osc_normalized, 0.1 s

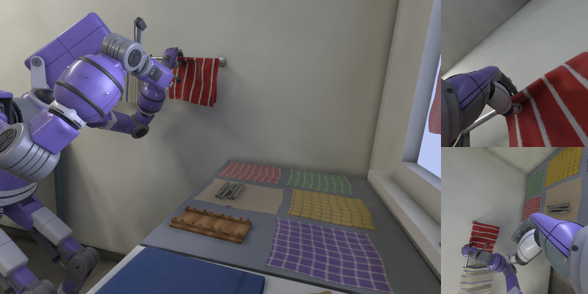R 469 68 1186, -57 82 4, 70 52 -48, 30, tips 15 24 124, 20 69 125, 4 69 125, -12 70 121. L 308 601 1272, 0 100 0, 0 0 -100, 17, tips 16 -29 124, 21 -62 125, 4 -61 125, -12 -62 122. Base. Camera 899 -728 1157, -26 94 -21, 96 27 6

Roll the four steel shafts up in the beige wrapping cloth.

[0.000, 0.000, 0.000, 0.000, 0.000, 0.000, 0.37, 0.000, 0.000, 0.000, 0.000, 0.000, 0.000, 0.000, 0.000, 0.000, 0.000, 0.000, 0.000, 0.000, 0.000, 0.000, 0.000, 0.000, 0.000, 1.00, -0.003, -0.008, 0.000, 0.000, 0.009, 0.000, 0.000, 0.009, 0.000, 0.000, 0.010, 0.000, 0.000, 0.000, 0.000]
